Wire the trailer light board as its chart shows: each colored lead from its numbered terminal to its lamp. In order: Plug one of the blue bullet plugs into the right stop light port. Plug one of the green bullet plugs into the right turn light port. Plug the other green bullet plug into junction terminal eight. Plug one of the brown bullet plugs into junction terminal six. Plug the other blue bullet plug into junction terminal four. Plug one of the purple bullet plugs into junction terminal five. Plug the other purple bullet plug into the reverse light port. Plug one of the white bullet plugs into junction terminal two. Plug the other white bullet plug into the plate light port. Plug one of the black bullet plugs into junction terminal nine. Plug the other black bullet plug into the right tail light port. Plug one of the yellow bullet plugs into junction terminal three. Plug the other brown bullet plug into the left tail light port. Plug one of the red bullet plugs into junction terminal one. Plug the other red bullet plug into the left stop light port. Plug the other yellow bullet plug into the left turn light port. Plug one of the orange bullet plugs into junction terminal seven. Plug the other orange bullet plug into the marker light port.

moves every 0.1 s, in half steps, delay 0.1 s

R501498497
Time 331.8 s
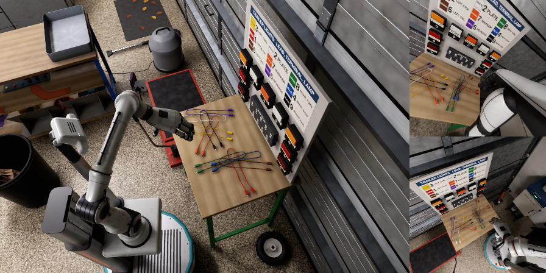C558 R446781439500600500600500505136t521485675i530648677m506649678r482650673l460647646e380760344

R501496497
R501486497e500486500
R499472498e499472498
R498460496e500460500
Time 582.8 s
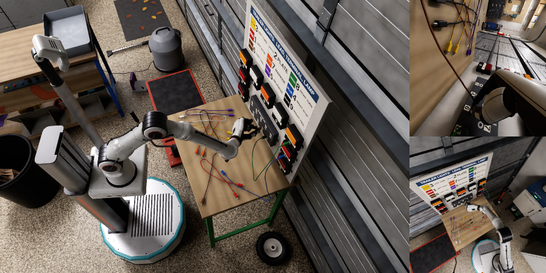C558 R551853485585542531466500594000t521552677i523581679m509564589r485561579l469560572e432753429

R503498501
R503498501
Rt501511496i501489496
Rt501513496i501487496
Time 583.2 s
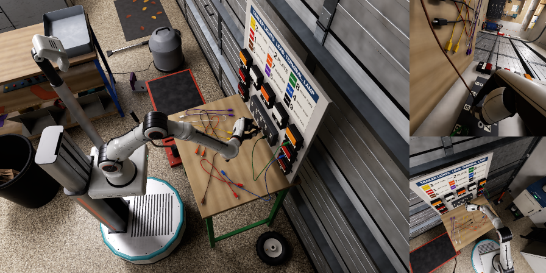C558 R552853486585542531466500594000t522552677i523581679m509564589r485561579l469560572e432753429

Rt502515495i502485495
Rt502517494i503483494
Rt502519494i503481493
Rt502521493i503479492
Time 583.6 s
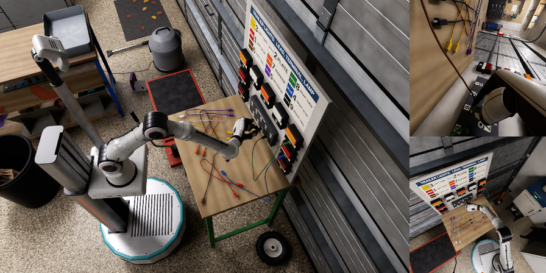C558 R552853486585542531466500594000t522553676i523581678m509564589r485561579l469560572e432753429

R503496501
R504496500
R507498501
R510498502
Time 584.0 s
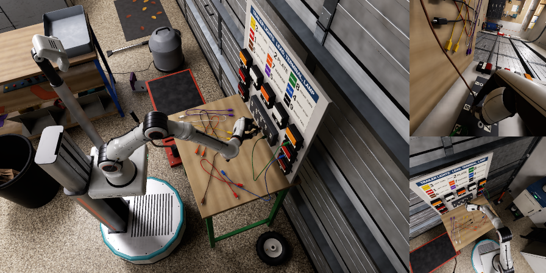C558 R552853486585542531465500594000t521553676i523581678m509564589r485561579l469560572e432754429

R512496503
R515496504
R518496505
R518496505
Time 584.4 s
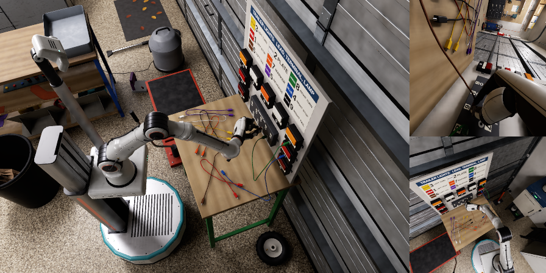C558 R554853486585542532465500594000t522553676i523581678m509564589r485561579l469560572e433754429

R512498503
hold
hold
R502496499
R496496497
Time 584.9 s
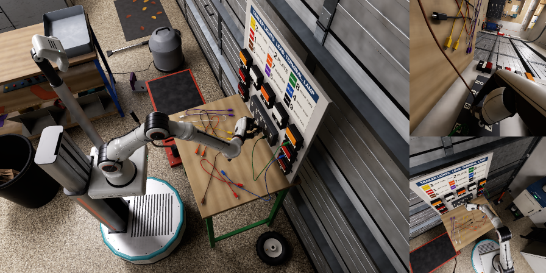C558 R555853487585542532465500594000t522553676i523580678m509564589r485561579l469560572e434755429

R496498497
R494496496
Rt501519493i503481493
Rt501517494i503483494
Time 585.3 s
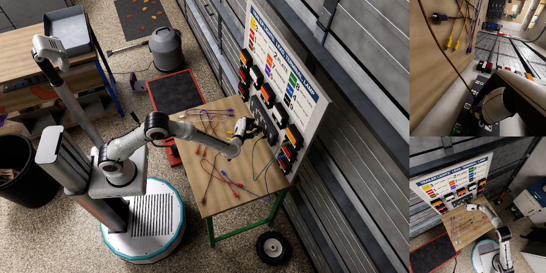C558 R554853487585542531465500594000t521552676i523581678m509564589r485561579l469560572e433754429

Rt501519493i503481493
Rt502521493i504479492
Rt502516495i503484495
Rt501505498i501495498
R496498497t500499500i499500500
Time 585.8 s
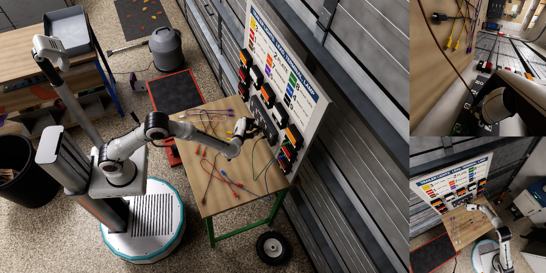C558 R554853487585542531466500594000t521552676i523581679m509564589r485561579l469560572e433754429

Rt500498500i499501500
Rt500498500i499502500
Rt500498500i500502500
R496496497t500495500i499506499m500499502r500499502l500499502
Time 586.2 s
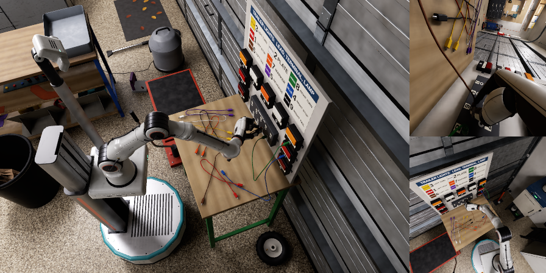C558 R554853486585542531466500594002t521550676i522583679m509564589r485561579l469560572e433754429

R480490492t500493500i499509499m500501506
R460484486i499507499m500499506r500497508l501497507
R439482479i499503500m500499510r500498505l502496506
R425486474500496500500m500498508r501496506l501498507
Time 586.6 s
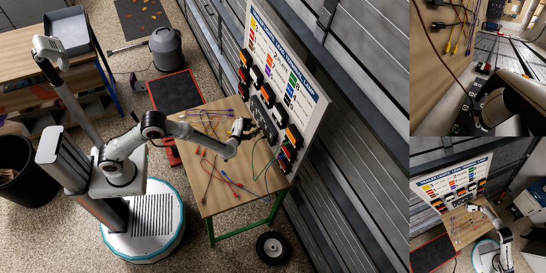C558 R548851484585541531466500594013t521543676i522591678m509563595r485558585l469557577e430751429

R415488468498488501500i500499500m499501505r501498505l501499505
R413492462496478502500i500499500m499500503l500501504
R416494463497470504500m500500503r500500503l501500503
R423496464497464504500m500500503r499501502
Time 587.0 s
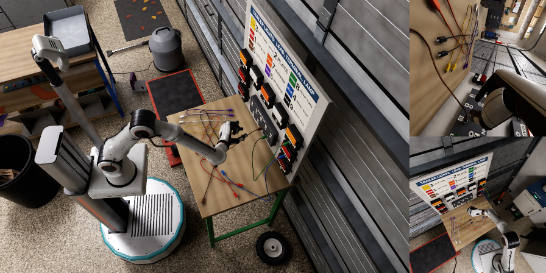C558 R530849478581542540455501589013t521543676i522591678m509562602r486556591l469556583e422743424

R426496467495462504500m500500503r499501502
R426496467495462504500i500499500m499500502
R428496466495464504500r500501502
R428498466494464505500
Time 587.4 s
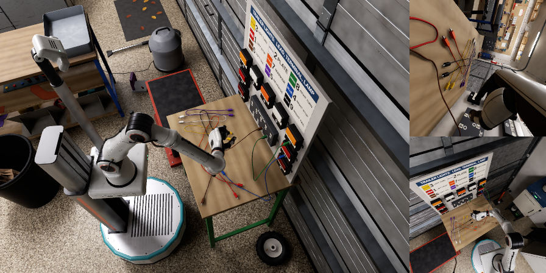C558 R513848472567545559433502574012t521543676i522591678m509562605r486557593l470556584e419741419

R430498465494462505500i501500500r500500501
R433502461495462504500
R440512454495462504500m499500500
R452522446495462504500
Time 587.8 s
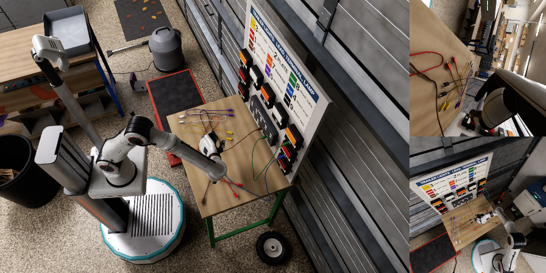C558 R497848465548549573416503554012t521543676i523591678m508562605r486557594l470555584e419741415

R473532440495462504500
R495542434495464504500
R513548434495464503500m499500500
R522552436495464503500
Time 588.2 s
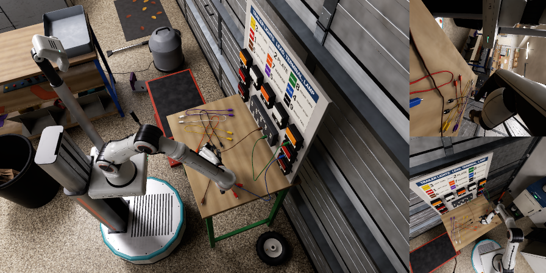C558 R491856452525551582404502529012t521543676i523591678m508562605r486557594l470555584e427750410

R527552440495466503500m499500500
R528550442495468503500i501500500m499500500
R528548447494472501500m498500500
R529546450494480501500i501500500
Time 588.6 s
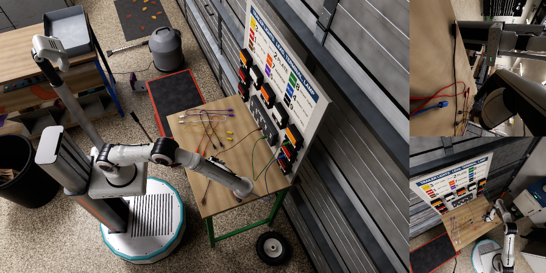C558 R496867439503554584400500503012t521543676i524591678m507562606r486557594l470555584e441768407

R531538463496488500500
R533526477m499500500
R530514492499500498500i501500500m499500500
R525504501m498500500
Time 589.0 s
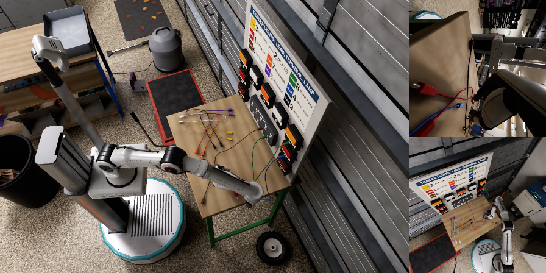C558 R502874432495555583400499494012t521543676i525590678m505562606r486557594l470555584e448785405

R515500504
Ri500501500m498500500
Ri500501500
R500498500i501501500m498500500
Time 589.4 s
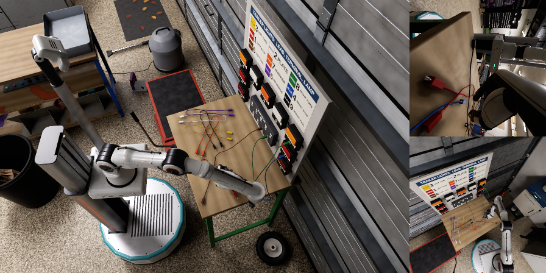C558 R505874432495555583400500494012t521543676i527589678m504562606r486557594l470555584e450789405

Rm498500500
Rm496497498
Ri498502500m497499495
hold
Ri496501500m498499495
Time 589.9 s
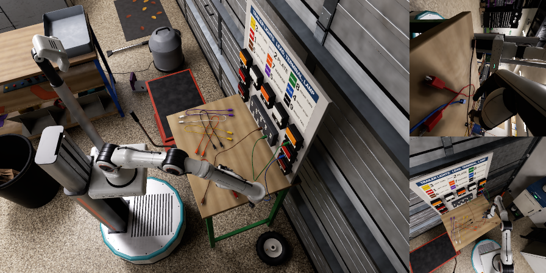C558 R505874432496556583400500495011t521543676i529589678m501560604r486557594l470555584e449789405

Rm499499495
Rm499499495
Ri497500500m500499495
Rm500500495
